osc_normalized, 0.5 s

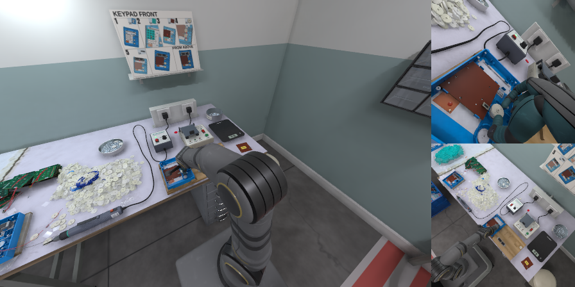R 472 39 28, 0 0 -100, 100 -10 0, 9, tips 15 24 90, 15 53 92, 5 37 56. Base. Head -29 41. Camera 13 118 580, 66 -37 -65, -49 -87 0

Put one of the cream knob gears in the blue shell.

[-0.001, -0.001, -0.040, 0.000, 0.000, 0.000, 0.85, 0.000, 0.000, 0.000, 0.000, 0.000, 0.000, 0.000, 0.000, 0.000, 0.000, 0.000, 0.000, 0.000, 0.000]
